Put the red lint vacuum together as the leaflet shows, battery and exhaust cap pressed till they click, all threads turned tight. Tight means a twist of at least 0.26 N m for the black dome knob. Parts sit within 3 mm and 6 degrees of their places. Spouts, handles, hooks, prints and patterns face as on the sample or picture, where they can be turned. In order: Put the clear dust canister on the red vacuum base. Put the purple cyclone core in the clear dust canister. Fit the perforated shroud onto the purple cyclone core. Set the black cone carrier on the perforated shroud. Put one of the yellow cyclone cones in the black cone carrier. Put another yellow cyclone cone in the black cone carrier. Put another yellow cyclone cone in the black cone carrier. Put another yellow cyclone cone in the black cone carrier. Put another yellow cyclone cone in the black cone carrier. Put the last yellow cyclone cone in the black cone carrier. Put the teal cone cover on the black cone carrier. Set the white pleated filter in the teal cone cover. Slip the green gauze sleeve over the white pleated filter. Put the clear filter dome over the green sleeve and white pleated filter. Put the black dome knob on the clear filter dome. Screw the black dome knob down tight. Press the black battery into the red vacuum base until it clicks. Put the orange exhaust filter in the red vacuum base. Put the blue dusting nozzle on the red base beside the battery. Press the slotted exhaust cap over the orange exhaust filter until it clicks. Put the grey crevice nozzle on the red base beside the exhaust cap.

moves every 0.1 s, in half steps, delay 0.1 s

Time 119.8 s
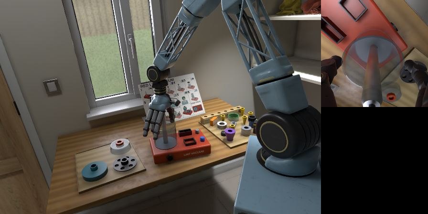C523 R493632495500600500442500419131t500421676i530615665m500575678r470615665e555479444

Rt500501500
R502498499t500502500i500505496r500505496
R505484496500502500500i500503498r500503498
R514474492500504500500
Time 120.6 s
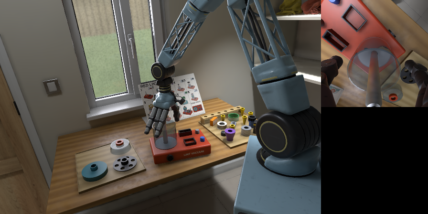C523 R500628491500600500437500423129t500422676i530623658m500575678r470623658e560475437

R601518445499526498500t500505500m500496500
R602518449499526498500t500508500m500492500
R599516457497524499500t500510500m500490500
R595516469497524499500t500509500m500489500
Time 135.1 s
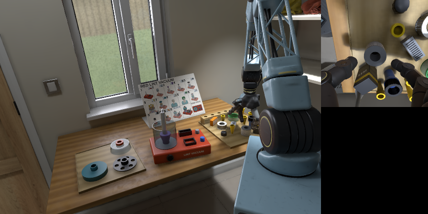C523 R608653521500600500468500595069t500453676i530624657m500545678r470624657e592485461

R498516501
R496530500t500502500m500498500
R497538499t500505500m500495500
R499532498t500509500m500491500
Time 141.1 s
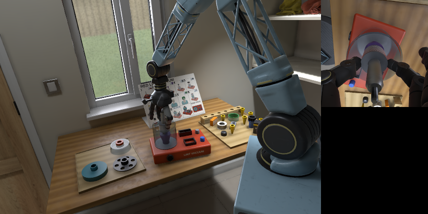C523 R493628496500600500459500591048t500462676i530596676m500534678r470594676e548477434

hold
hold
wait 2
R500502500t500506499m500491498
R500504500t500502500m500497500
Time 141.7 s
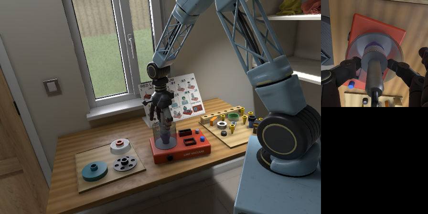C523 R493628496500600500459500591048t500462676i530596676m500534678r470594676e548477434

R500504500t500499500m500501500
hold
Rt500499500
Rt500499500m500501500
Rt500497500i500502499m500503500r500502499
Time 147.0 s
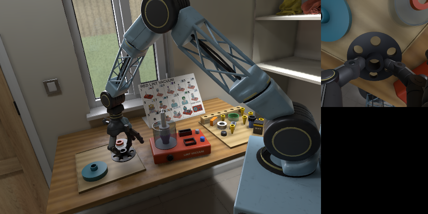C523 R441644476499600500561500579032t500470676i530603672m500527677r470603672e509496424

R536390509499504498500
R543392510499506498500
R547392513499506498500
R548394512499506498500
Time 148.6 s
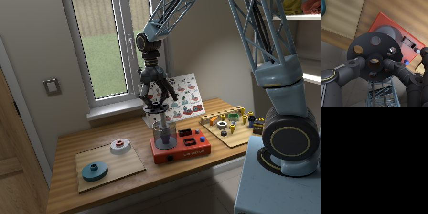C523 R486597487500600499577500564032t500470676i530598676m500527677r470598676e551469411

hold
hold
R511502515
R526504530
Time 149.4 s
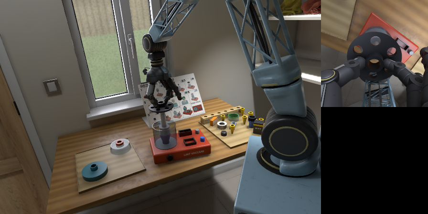C523 R493599495500600499576500565032t500470676i530598676m500527677r470598676e550470414

R503526501
R500526500
R500526500
R500530500
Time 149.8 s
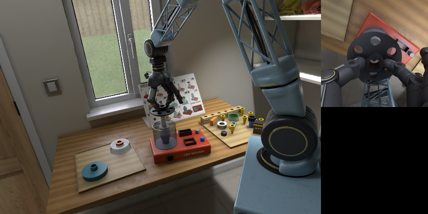C523 R493604495500600499576500565032t500470676i530598676m500527677r470598676e549471416

R500542500e488508518
R500554500
R501556502501492502500
R500552500501484502500
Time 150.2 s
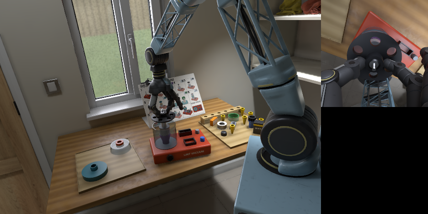C523 R493614495500600499576500565032t500470676i530598676m500526677r470598676e545473419

R502542499500486500500
R502534499
R500522500502508499500
R502514499503518501500
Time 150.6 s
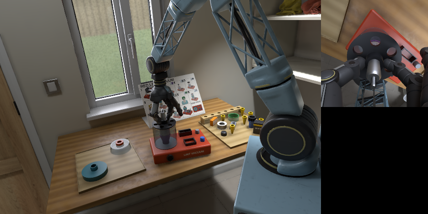C523 R493623496500600500572500570032t500470676i530598676m500526677r470598676e541476424

R502508499500514500500
Rt500510497i500500499m500488497r500501499
hold
hold
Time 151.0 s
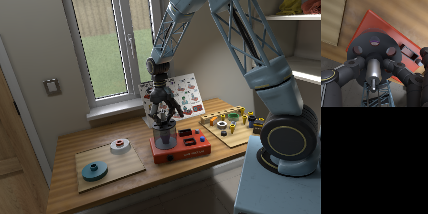C523 R493623496500600500576500565032t500470676i530597676m500525677r470598675e540476423

R500502500500490500500i500497501r500498500
R500502500500482500500
R498500501501484502500r500497501
R498500501501496502500
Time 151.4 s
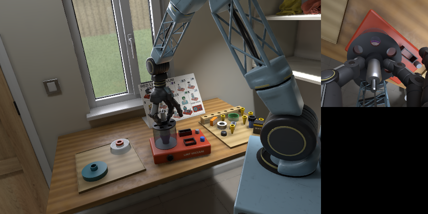C523 R493623496500600500571500571032t500470676i530595676m500526677r470596675e540476424

R500500500500510500500
R500500500500520500500
R500500500500524500500
R500500500500524500500
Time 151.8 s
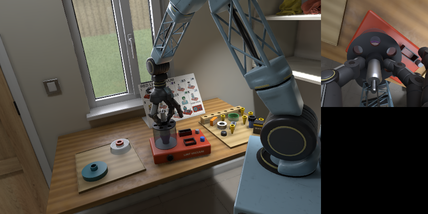C523 R493624496500600500578500563033t500470676i530595676m500526678r470595676e540476423

hold
R500500500
R500502500500490500500
R500502500500482500500
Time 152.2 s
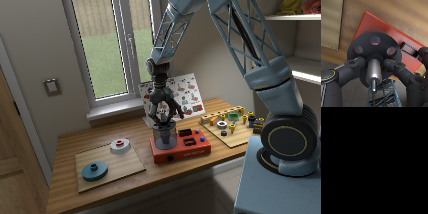C523 R493624496500600500581500558033t500470676i530595676m500526678r470595676e539477423

R500500500500486500500
hold
hold
R500498500
R502496499
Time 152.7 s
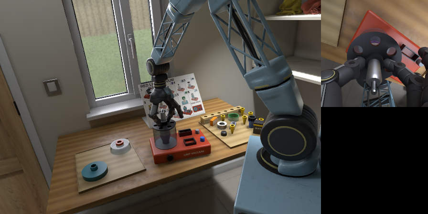C523 R493624496500600500576500565032t500470676i530595676m500527678r470595676e540477424

hold
Rt500507498m500490497
Rt500502499m500496499
Rt500499500m500501500
R500498500
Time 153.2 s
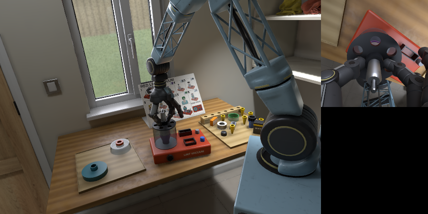C523 R493624495500600500576500565034t500470676i530595676m500527678r470595676e540476423

Rt500499500m500501500
Rt500499500m500501500
Rt500497500m500503500
Rt500494500i500510495m500505500r500510495
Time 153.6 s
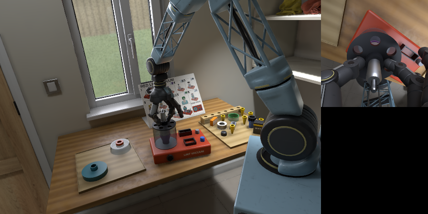C523 R493623495500600500576500565037t500468676i530595676m500529678r470595676e540476423

Rt500495500i500519489m500505500r500519489
Ri500520489r500520488
Ri500519487r500519487
Ri500512491
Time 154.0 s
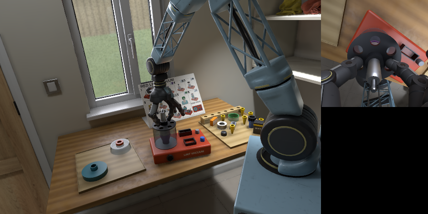C523 R493623495500600500576500565046t500464676i530610668m500534678r470610668e540476423

Ri500508493r500508493
Ri500505496r500505496
Ri500503497
hold
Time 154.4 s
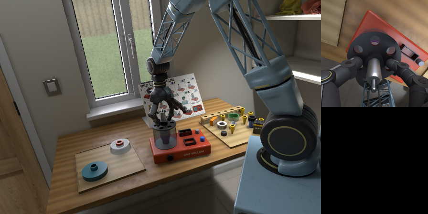C523 R493623495500600500576500565047t500463676i530623658m500534678r470623658e540476423

hold
R500480500
R500456500i500501500
R500426500
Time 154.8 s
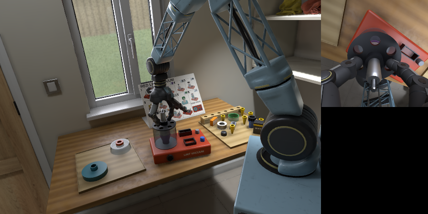C523 R493622496500600500576500565047t500463676i530624657m500534678r470625657e541476423

R500410500t500502500m500498500
R503400501498502501500t500501500m500499500
R509402505t500504499i500498502m500494499r500499501
R524424512500502500500t500501500i500499500m500499500r500500499
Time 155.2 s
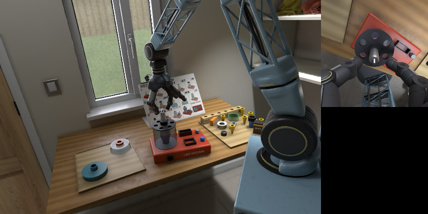C523 R493605496500600500577500564046t500464676i530625657m500533678r470625657e549471416

R538450519499504498500t500501500m500498500r500499500
R559484527499508498500t500505499i500499501m500494499r500498501
R574508536500510500500t500500501i500503497m500500501r500503497
R587530542500512500500t500504499i500504497m500495499r500504496
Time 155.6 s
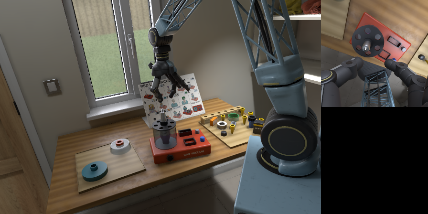C523 R503593500500600500579500561038t500467675i530620661m500529677r470619662e557468414

R593538546500514500500t500500501i500504496m500503501r500508493
R595542547499514498500i500504496m500502500r500505496
R597542546499512498500i500502498
R595542545500512500500r500502498
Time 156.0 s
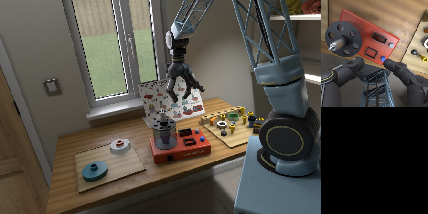C523 R520600508500600500584500554038t500467676i530624658m500529678r470623659e558469418

R595544545500514500500
R595542545502514499500
R595542547502512499500
R597542546502512499500
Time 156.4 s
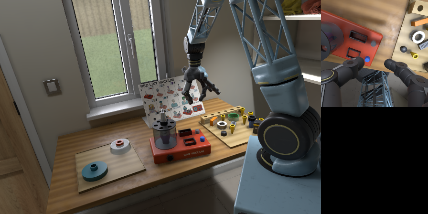C523 R540609518499600499589501546040t500467676i530625657m500531678r470625657e558471426

R595542547502514499500
R595542545501514497500
R595542545501514497500
R595542547500512500500
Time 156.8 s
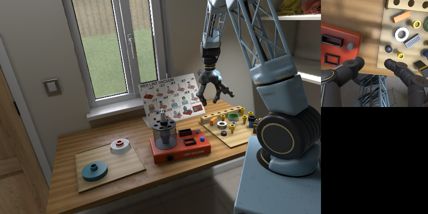C523 R562619528500600499593500536040t500467676i530625657m500531678r470625657e558477441

R596540544500512500500e524528564
R596540544502514499500
R595542545502514499500
R593542546502512499500
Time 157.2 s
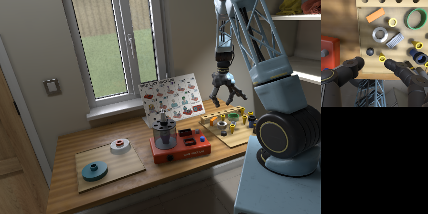C523 R580627536499600499596501529040t500467676i530625657m500531678r470625657e562482451

R595544545502512499500
R596542544502514499500
R595542547502514499500
R595542547502514499500
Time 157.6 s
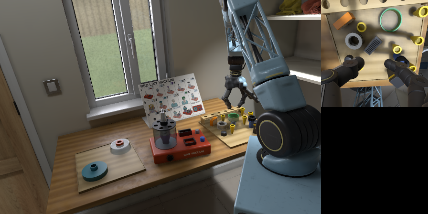C523 R600636546499600499598501520040t500467676i530625657m500531678r470625657e569490465

R595540545502512499500
R589538541502512499500
R578536537502512499500
R556530526
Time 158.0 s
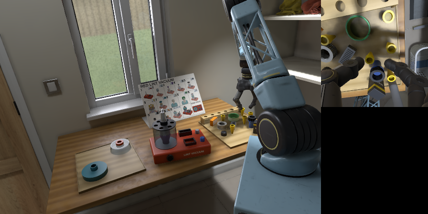C523 R619645555499600499599501511040t500467676i530625657m500531678r470625657e577500478

R535522516502504499500
R516512506
hold
hold
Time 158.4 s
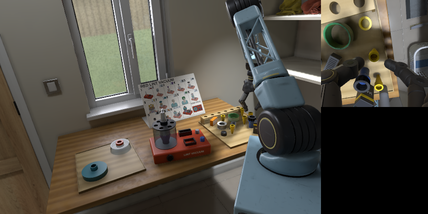C523 R628650560499600500600501507040t500467676i530625657m500531678r470625657e582506484

hold
hold
R496516500
R494530500t500503500m500499500
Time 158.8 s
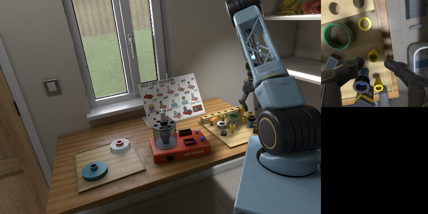C523 R628650560500600500600500507040t500467676i530625657m500531678r470625657e582506484

R494538500t500506500m500495500
R498532501t500509500m500492500
R499520498t500511500m500489500
Rt500506500m500495500
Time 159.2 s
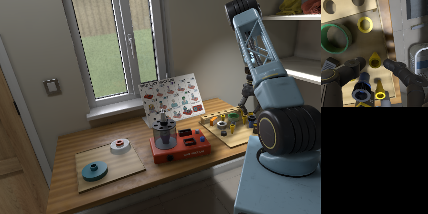C523 R627656560500600500600500507032t500472676i530625657m500527678r470625657e582509486

Rt500506500m500495500
Rt500502499i500499501m500496499r500499501
Rt500505498i500495504m500491497r500495504
Rt500507497i500493506m500487495r500493506
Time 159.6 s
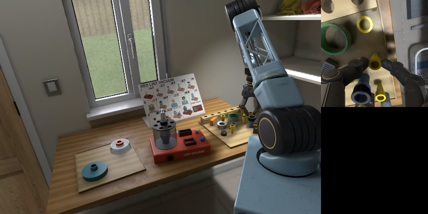C523 R627657560500600500600500507022t500477677i530625657m500523679r470625657e582510487

R500496500i500493506r500493506
R500480500t500508497i500492506m500487496r500492506
R500460500i500492506r500492506
R494436496i500492506r500492506
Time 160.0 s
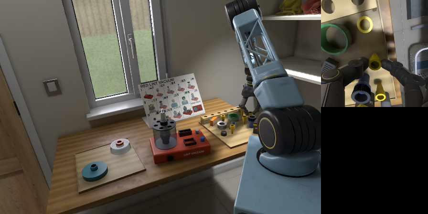C523 R627655560500600500600500507020t500478676i530615665m500522678r470616664e582508485

R484424494i500492505r500492505
R469424487i500492505r500492505
R450434480i500492505r500492505
R429450471498498501500i500492504r500492504
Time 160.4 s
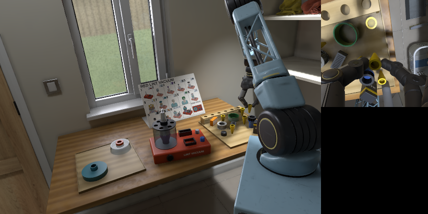C523 R624642558500600501600500507020t500478676i530607670m500522678r470607670e579501478

R416462464
R405472459497498499500
R400476457i500495502r500495502
R397478456498496501500
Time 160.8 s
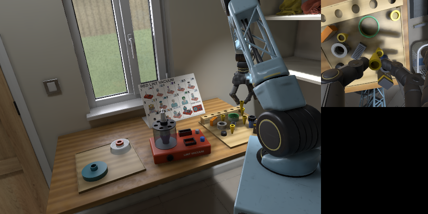C523 R607633551500600500600500507020t500478676i530599674m500522678r470599674e570492468

R400478457
R401478459500498500500
R398478458500498500500
R398478458
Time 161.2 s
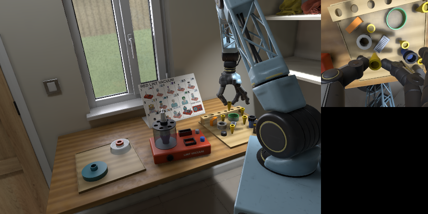C523 R586628543500600500600500509020t500478676i530595676m500522678r470595676e561485456

R400476457498498501500
R400478457498496501500e479478450
R400478457
R400476457
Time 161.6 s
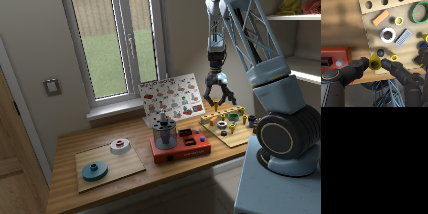C523 R565624534500600500599500511020t500478676i530595676m500522678r470595676e554480445

R398478458498498501500
R398478458
R400478457498496501500
R400478457
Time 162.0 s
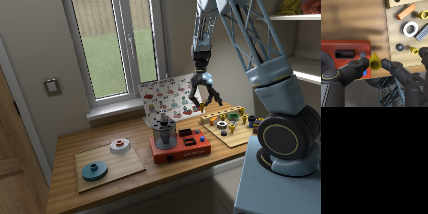C523 R544619525500600500599500512020t500478676i530595676m500522678r470595676e550477435

R398478458
R398478458501498502500
R398478458
R400476457500498500500
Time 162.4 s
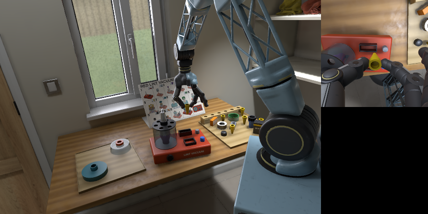C523 R520614515500600500599500514020t500478676i530595676m500522678r470595676e545475425

R402478458498498501500
R413488463498496501500
R429498471
R456512482
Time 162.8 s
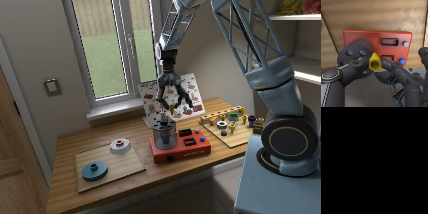C523 R503610508500600500599500516020t500478676i530595676m500522678r470595676e541475421

R480522493
R496518500
hold
R502500499
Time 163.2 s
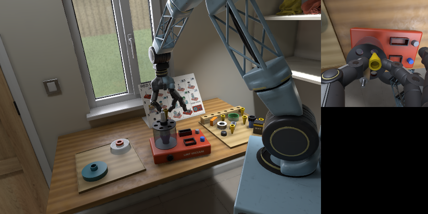C523 R496613506501600499599500516020t500478676i530595676m500522678r470595676e537477421

hold
hold
R500502500
R500504500
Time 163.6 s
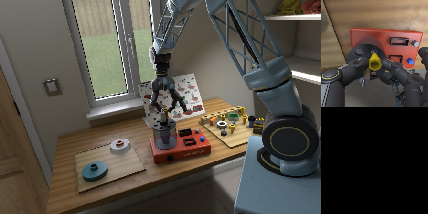C523 R497614505500600500599500516020t500478676i530595676m500522678r470595676e538477421

R500512500t500507498m500486495
R500520500
R500530500
R500534500
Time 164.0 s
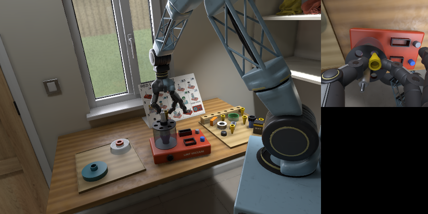C523 R496618505500600499599500516020t500478676i530595676m500522678r470595676e536478422

R500532500
R502524499
R502514499
hold
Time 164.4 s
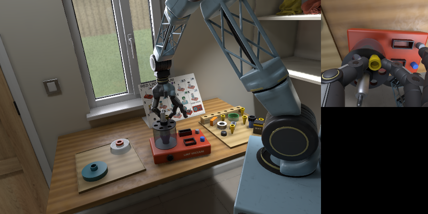C523 R497623505500600499599500516020t500478676i530595676m500521678r470595676e534480424

hold
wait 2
R498502501t500506498m500490496
R498506501t500502499m500497499
Rt500499500m500501500
